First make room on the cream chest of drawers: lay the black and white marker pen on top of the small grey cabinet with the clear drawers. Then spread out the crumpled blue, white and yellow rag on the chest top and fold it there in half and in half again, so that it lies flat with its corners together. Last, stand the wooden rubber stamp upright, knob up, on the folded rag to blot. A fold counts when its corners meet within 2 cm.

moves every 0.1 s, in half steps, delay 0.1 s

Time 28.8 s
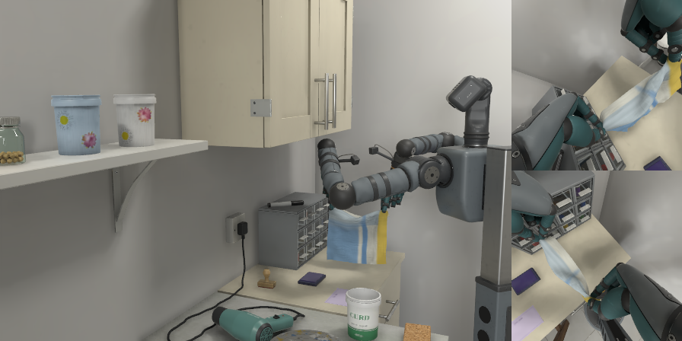C508 R609594687471583452503551586000t516536624i517551625m506545563r490543556l478542551e675542728 L567594704481597485448477418000t516463625i517450625m506455563r490457556l478458551e565571635

hold
hold
hold
hold
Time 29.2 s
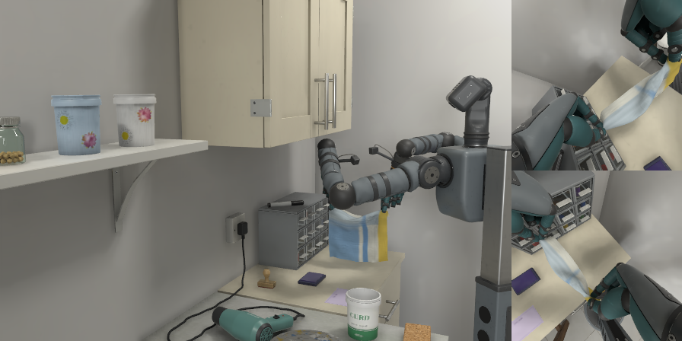C508 R609594687471583452503551586000t516536624i517551625m506545563r490543556l478542551e675542728 L567594704481597485448477418000t516463625i517450625m506455563r490457556l478458551e565571635

hold
hold
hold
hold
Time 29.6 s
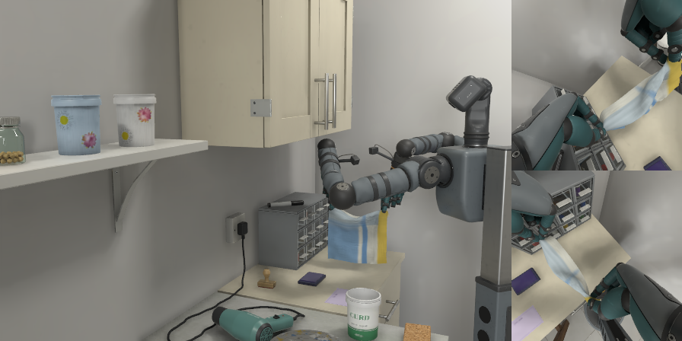C508 R609594687471583452503551586000t516536624i517551625m506545563r490543556l478542551e675542728 L567594704481597485448477418000t516463625i517450625m506455563r490457556l478458551e565571635

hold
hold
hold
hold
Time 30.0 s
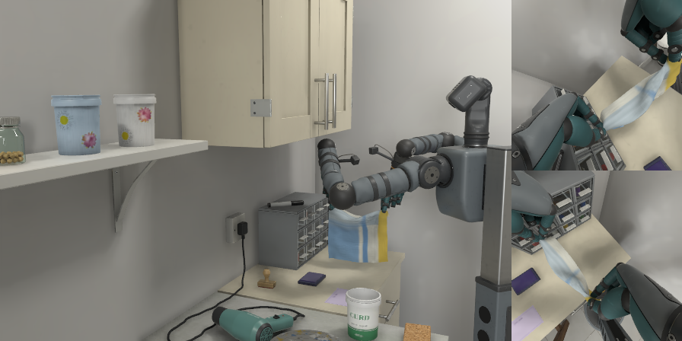C508 R609594687471583452503551586000t516536624i517551625m506545563r490543556l478542551e675542728 L567594704481597485448477418000t516463625i517450625m506455563r490457556l478458551e565571635

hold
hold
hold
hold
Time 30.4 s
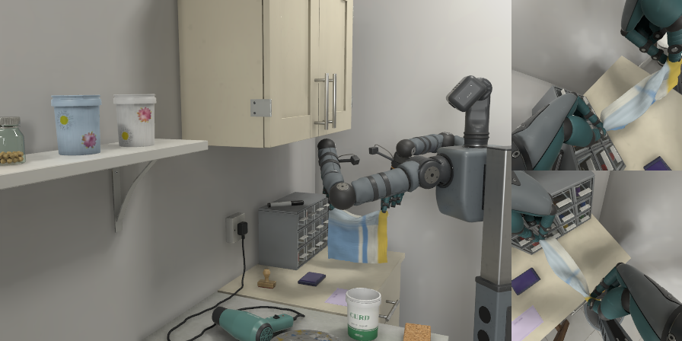C508 R609594687471583452503551586000t516536624i517551625m506545563r490543556l478542551e675542728 L567594704481597485448477418000t516463625i517450625m506455563r490457556l478458551e565571635

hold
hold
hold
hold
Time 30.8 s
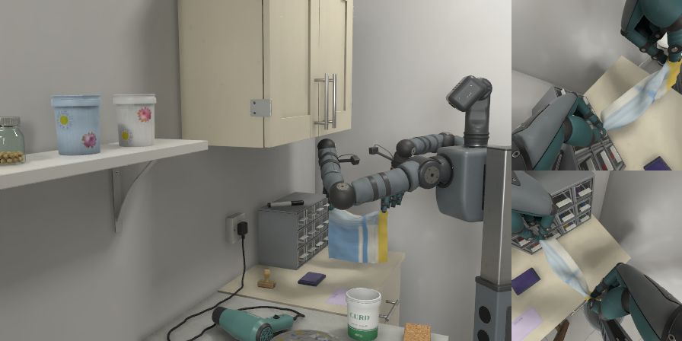C508 R609594687471583452503551586000t516536624i517551625m506545563r490543556l478542551e675542728 L567594704481597485448477418000t516463625i517450625m506455563r490457556l478458551e565571635

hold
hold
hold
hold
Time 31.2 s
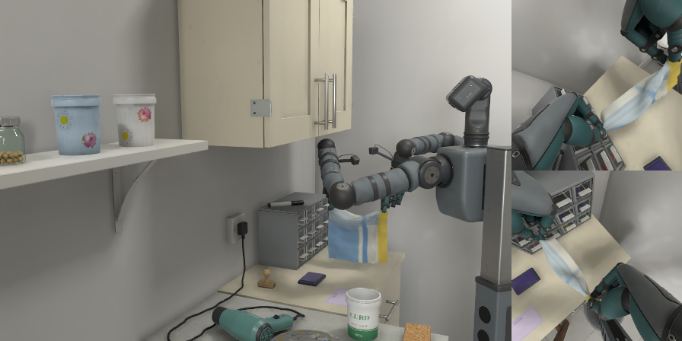C508 R609594687471583452503551586000t516536624i517551625m506545563r490543556l478542551e675542728 L567594704481597485448477418000t516463625i517450625m506455563r490457556l478458551e565571635

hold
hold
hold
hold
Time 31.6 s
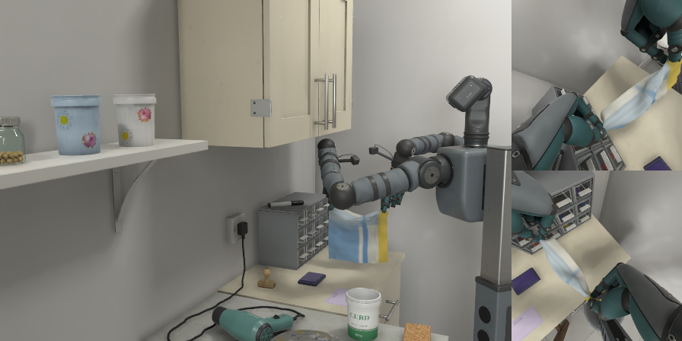C508 R609594687471583452503551586000t516536624i517551625m506545563r490543556l478542551e675542728 L567594704481597485448477418000t516463625i517450625m506455563r490457556l478458551e565571635

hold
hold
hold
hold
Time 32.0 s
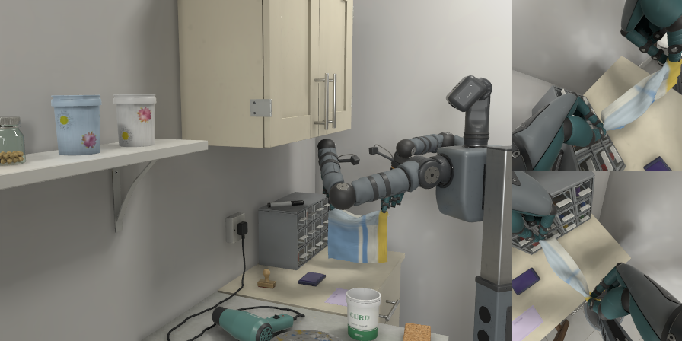C508 R609594687471583452503551586000t516536624i517551625m506545563r490543556l478542551e675542728 L567594704481597485448477418000t517463625i517450625m506455563r490457556l478458551e565571635

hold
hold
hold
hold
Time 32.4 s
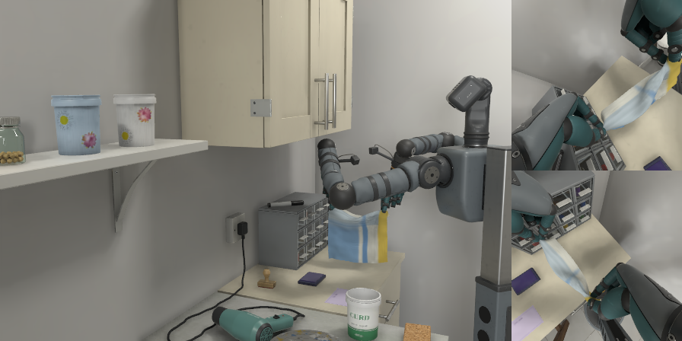C508 R609594687471583452503551586000t516536624i517551625m506545563r490543556l478542551e675542728 L567594704481597485448477418000t517463625i517450625m506455563r490457556l478458551e565571635

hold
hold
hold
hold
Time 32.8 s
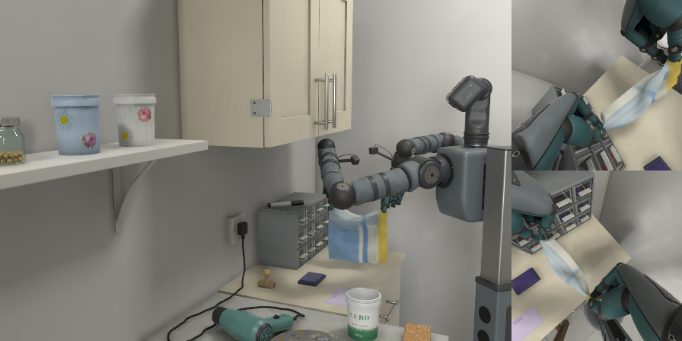C508 R609594687471583452503551586000t516536624i517551625m506545563r490543556l478542551e675542728 L567594704481597485448477418000t517463625i517450625m506455563r490457556l478458551e565571635

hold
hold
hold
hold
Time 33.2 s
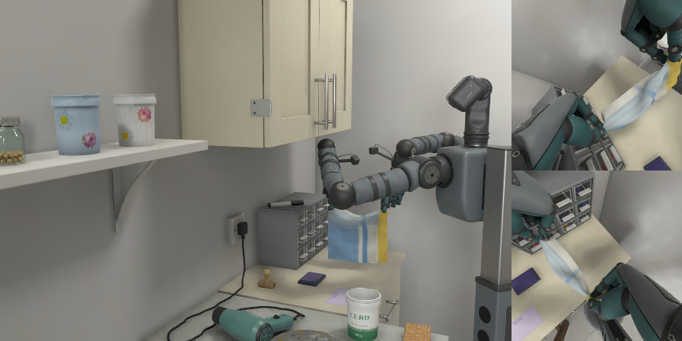C508 R609594687471583452503551586000t516536624i517551625m506545563r490543556l478542551e675542728 L567594704481597485448477418000t517463625i517450625m506455563r490457556l478458551e565571635

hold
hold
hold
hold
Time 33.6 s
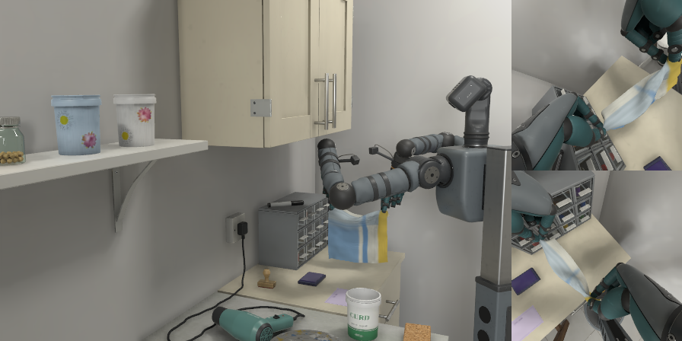C508 R609594687471583452503551586000t516536624i517551625m506545563r490543556l478542551e675542728 L567594704481597485448477418000t517463625i517450625m506455563r490457556l478458551e565571635

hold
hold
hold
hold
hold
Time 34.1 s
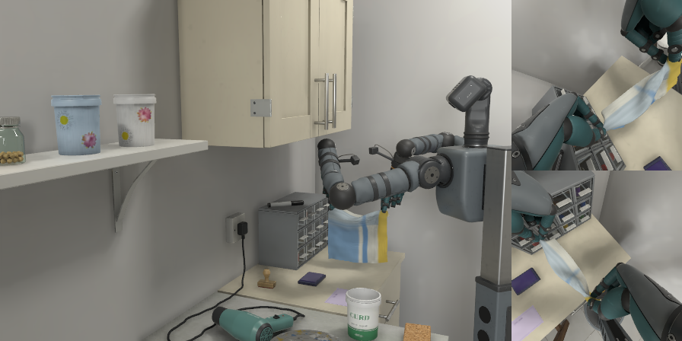C508 R609594687471583452503551586000t516536624i517551625m506545563r490543556l478542551e675542728 L567594704481597485448477418000t517463625i517450625m506455563r490457556l478458551e565571635

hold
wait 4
R508518507e507498505 L505516506
R512536516e512506512 L509536518
R517546525503500501500 L512548525503500501500
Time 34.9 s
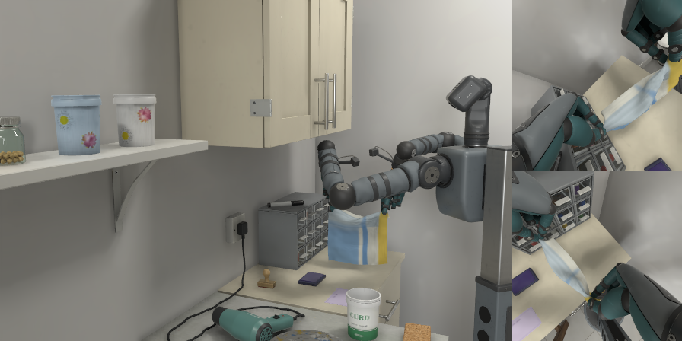C508 R609597688471583452503551586000t516536624i517551625m506545563r490543556l478542551e676542729 L568597705481597485448477418000t517463625i517450625m506455563r490457556l478458551e565571635

R518550529509500500500e510532515 L512550530506500499500
R519548531520500499500e499540507 L516550532511500495500
R519544531529500500500e495544503 L516546534515500490500
R517542532533500500500e489544496 L516544534517500490500
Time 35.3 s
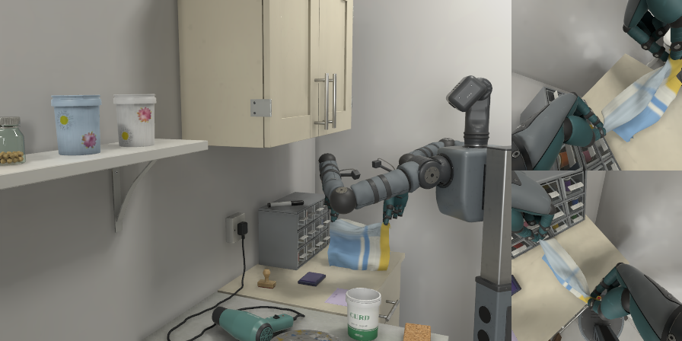C508 R613608695471587460503542591000t516536624i517551625m506545563r490543556l478542551e678548732 L571608713484598491448483417000t517463625i517450625m506455563r490457556l478458551e566575636

R518542533536500501500e488546494 L516542534520500490500
R518542533536500501500e490548494 L516542534520500490500e512528501
R520542533536500501500e492550493 L516542534517500490500e520546508
R520542533536500501500e492550488 L516542534517500490500
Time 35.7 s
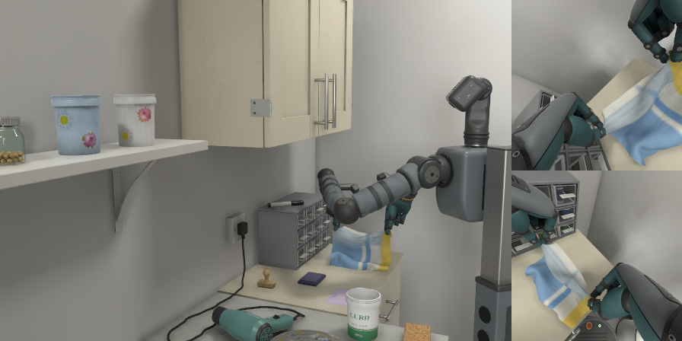C508 R616618703472595484503517598000t516536624i517551626m506545563r490543556l478542551e677558732 L574618721492600504447499415000t517463625i517450625m506455563r490457556l478458551e569583637

R518544533536500501500e497554490 L517544536519500489500
R518544533537500498500e498556487 L516544537520500490500
R518542533535502499500e500552487 L517544536520500490500
R521540539533502500500e512554492 L520538541519500489500
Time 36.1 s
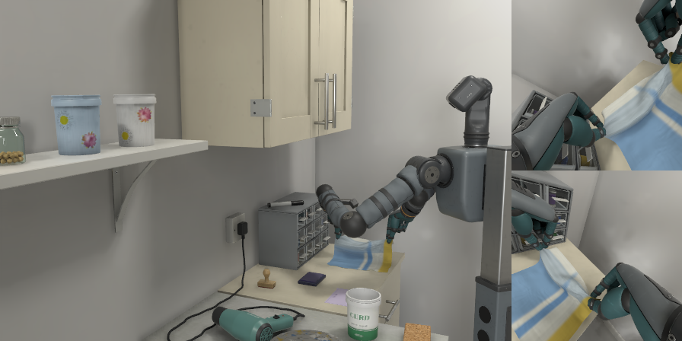C508 R620628712473596510503490599000t516536624i517551626m506545563r490543556l478542551e676569730 L578628730501598517447515417000t517463625i517450625m506455563r490457556l478458551e574594640

R524538546529500500500e521550499 L522536545517500490500
R526530550522500500500e533542509 L524528550516500492500
R524522550516500501500e539536512 L524522550513500494500
R519522540e539530512 L519520540
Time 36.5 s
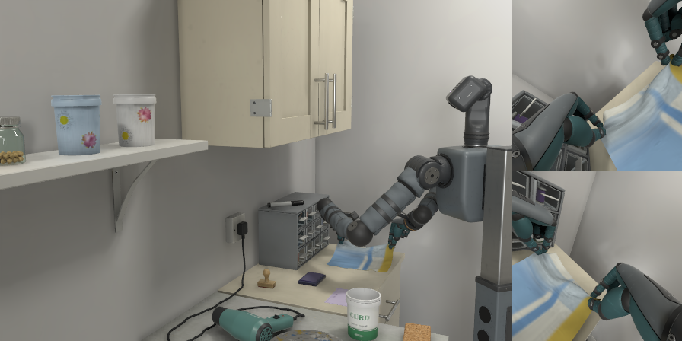C508 R625635723474592529504471596000t516536624i517551626m506545563r490543556l478542551e681580729 L583635741508595529449529419000t517463625i517450625m506455563r490457556l478458551e581602645

R513524527498500501500e535528508 L513522527499500503500
R505526511487500500500e535532503 L507526510488500508500
R501530497476500501500e536534501 L503530496479498512500
R500528496472500502500e536530501 L502528495475498517500
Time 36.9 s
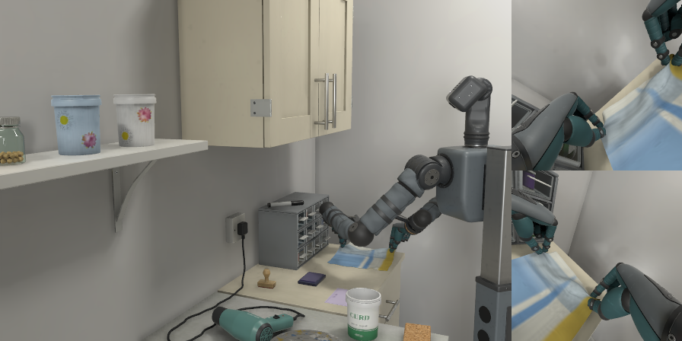C508 R627641728474593524503476597000t516536624i517551626m506545563r490543556l478542551e689587731 L585641746506597525448524418000t517463625i517450625m506455563r490457556l478458551e583605652

R500522500472500502500 L504522498475500517500
R502514504477500502500 L503514501479500512500
R503510501483500502500 L504510498486500509500
R502506499491500500500t499508498i501491497
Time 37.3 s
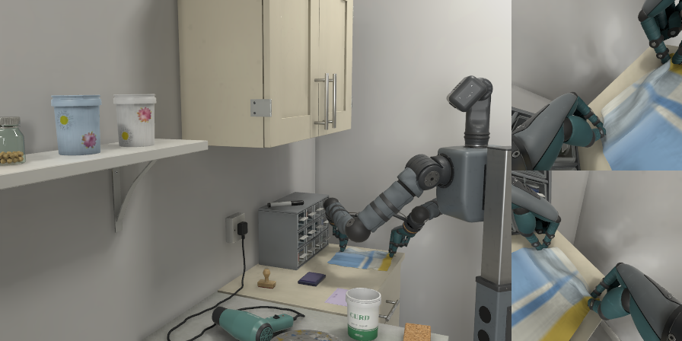C508 R627645727472596506504495600000t516536624i517551625m506545563r490543556l478542551e696591732 L584645745495599509447505415000t517463625i517450625m506455563r490457556l478458551e581603657

Rt500509497i502490496
Ri502489496 L500508496497500499500
Rt500510497
hold
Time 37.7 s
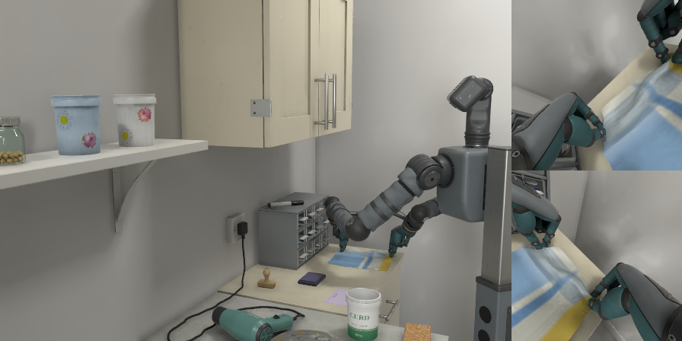C508 R627645727472596504504497600000t516537624i517551626m506545563r490543556l478542551e697591732 L584645745494600507447503415000t517463625i517450625m506455563r490457556l478458551e581603659

L503508496i502511496
R504506500t499502499i500498499m500500503r500499502l500499501 L504508498t499495498i501502499m500500503r500501502l500501501
R505506502t499490500i498514501m500499506r500498506l501498505 L504508500t498510500i498484502m500501506r500501504l501502505
R506506504t499480500i498524501m500497509r500498505l501497506 L504508503t498519499i498474500m500503509r500503507l501503506
R507504505t498479500i498524499m500499508r500499507l501498506 L504508505t499522499i498473500m500501508r500502508l501502507
R507504505t499480500i499524498r500499505 L504506505t499521499i499481497m500500506r500501505
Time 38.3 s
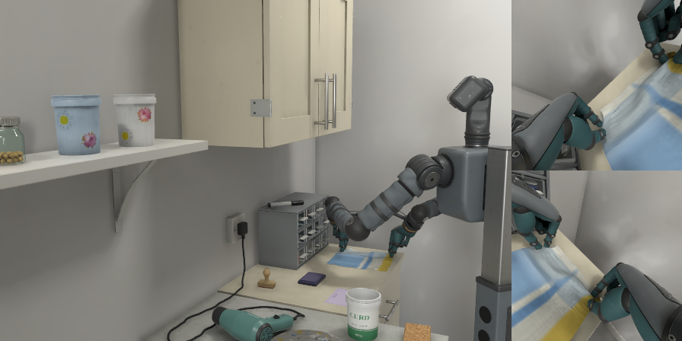C508 R627645728472596504504497600005t516531624i516559626m506543569r490541561l479540555e698591733 L585645746494600507447502415004t516468624i516441627m506457568r490459560l478460555e581603660

R506506504t498485499i499517497r500499503 L505506502t499517499i499483497m500500502r500500502l500500502
R507504501t498487500i500506500m500501502r500500502l500500502 L504504500t500513499i500495499m500499501r500500501l500500501
R507504501t497489500i500497501m500500501 L505504502i500500501r500500501
R507504501t496492501 L505502502t501505501
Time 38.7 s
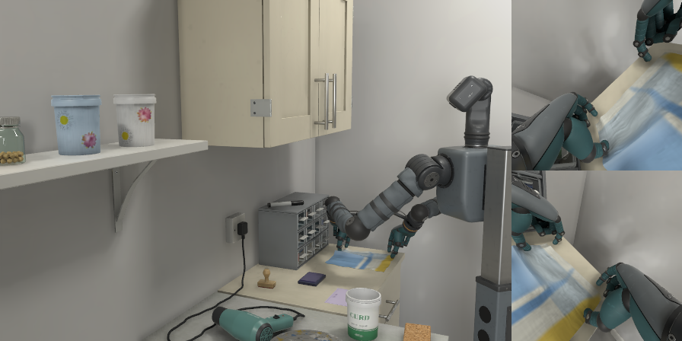C508 R628645730472596504504497600033t517515623i515584624m506543574r490540565l479539559e699590733 L585645748494600506447502415035t514488623i515419624m506457574r490460565l478461559e582603661

R507504501 L506502504t501501501i500503501
R508504503t495496501 L504502505t501499501
R508506503t495498500 L504502505t501496501
R508506503t495500500i500499500 L506502504t500494501
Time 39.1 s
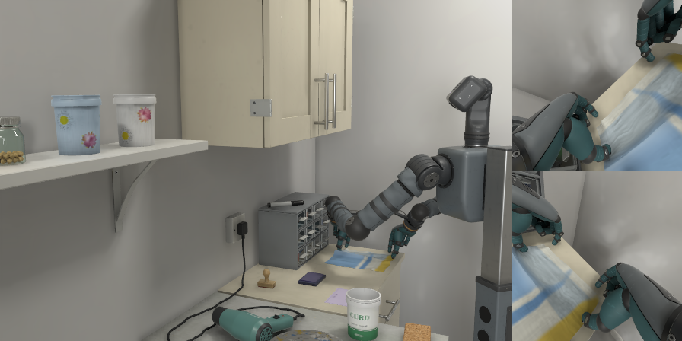C508 R628645731472596503504498600036t517510624i515578625m506543574r490540566l478539560e700590734 L585645749494600506447502415038t515493624i515422625m506456574r490460566l478461559e582603662

R510506502t494502500 L506502504t500493501
R509504505t494504500 L504500505t500492501
R509498505t494506500 L504494505t500492500
R511478504501500497500t494507500 L504476503500500500500t500494500
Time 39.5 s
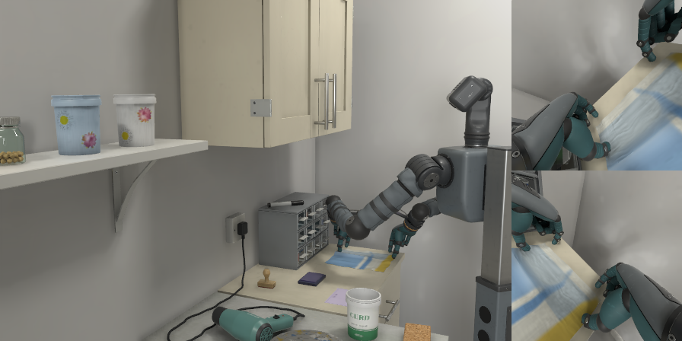C508 R629645731471596503504498600036t516509624i515577625m506543574r490540566l478539560e701590734 L586645750493600506447502415033t515487625i515423625m506456574r490460566l478461559e582603664

R509456500499500498500t496507500 L502454504
R505448497498498501500t502503500e500472513 L500448500499500503500t500501500
R505456497498500501500t504501500 L500454500
R504474498 L502472499498500501500
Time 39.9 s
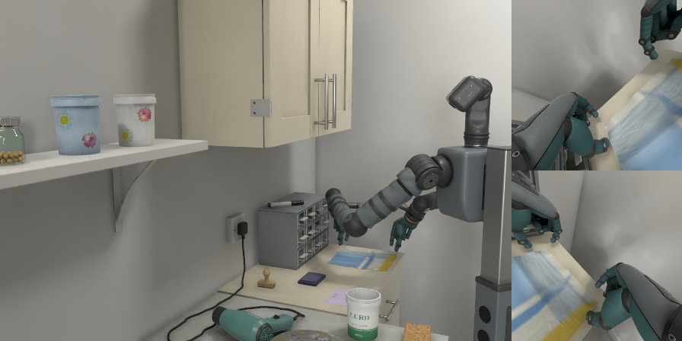C508 R630638732472596502504499600029t511517624i515577625m506543574r490540566l478539560e702586736 L586637751493600505447501415028t515482625i515423625m506456574r490460566l478461559e581600665

hold
R502498499t501500500
hold
hold
hold
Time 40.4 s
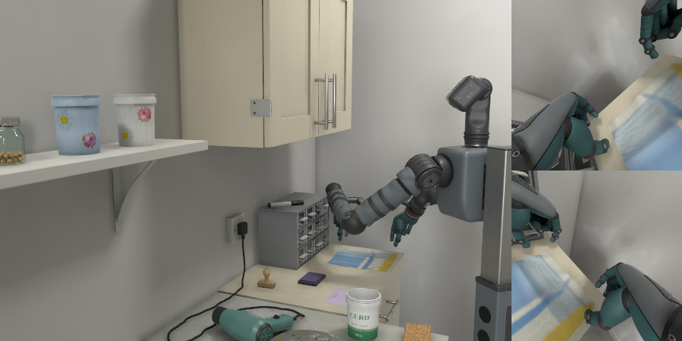C508 R631634732472596502504500600029t515516624i515577625m506543574r490540566l478539560e702585737 L586634751492600504447500415029t515483625i515423625m506456574r490460566l478461559e580599666

R502496499 L502496499
R502484499e500482500 L502484499e501484506
R503468496e500464500 L502466499e502466504
R503454496e500456500 L504452498e500456504
R504446498e501454502 L504446498e498454505
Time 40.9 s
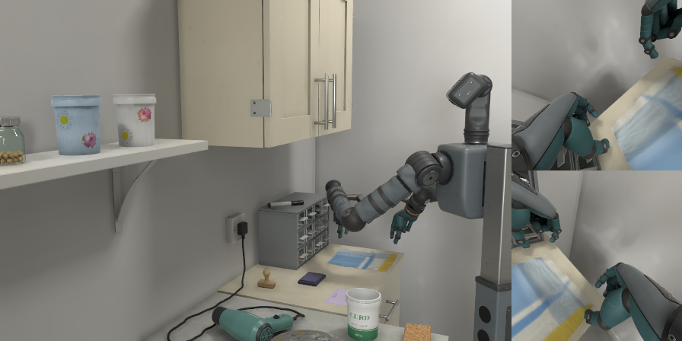C508 R630631732472596502504500600029t515516624i515577625m506543574r490540566l478539560e702581737 L585630751492600504447500415029t515483625i515423625m506456574r490460566l478461559e580595666

R502450499e501456502 L502450499e499456507
R502458499e500458500 L502456499e503460505
R502462499e500460500 L503460496e502460504
R502460499e500460500 L503460496e502460504
